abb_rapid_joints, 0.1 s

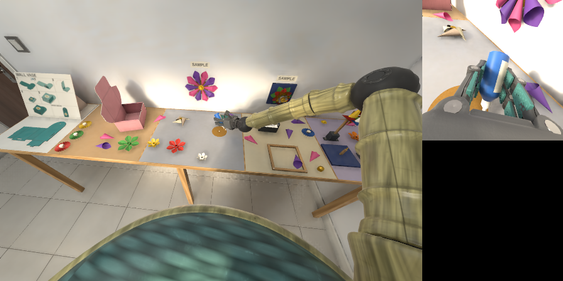R joints 105 15 41 95 -39 22 -28, 858 148 830, 53 73 -43, 81 -59 0, 36. Torso joints 602. Base. Camera 127 18 1448, 65 16 -75, 25 -97 0
MoveAbsJ [105.4,14.6,41.5,95.2,-39.0,21.6,-27.6], vmax, fine, tool0;
g_MoveTo 35.6;
Set_torso [602.1];
Set_base [0.0,0.0,0.0];

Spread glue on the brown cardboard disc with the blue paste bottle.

MoveAbsJ [105.3,13.3,42.1,93.1,-38.7,20.5,-27.0], vmax, fine, tool0;
g_MoveTo 31.2;
